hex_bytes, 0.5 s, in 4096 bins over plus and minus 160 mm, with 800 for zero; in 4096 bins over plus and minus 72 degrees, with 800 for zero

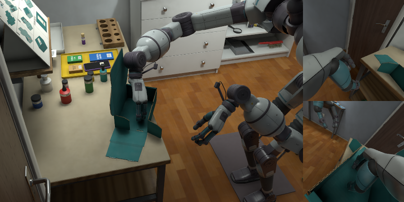R -25 1090 1174, -1 100 0, 10 0 -100, 51, tips 22 22 153, 30 92 154, 6 95 154. L 226 1066 1019, -66 75 8, 13 0 99, 50, tips 21 -22 153, 29 -93 155, 6 -93 155. Base. Camera 1913, 2 66 76, 100 -2 0

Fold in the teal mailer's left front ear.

7E17B86EF809802817A577E68168077FE79F7F88007C8809800800800800800800943800800800800800800800800800800800800
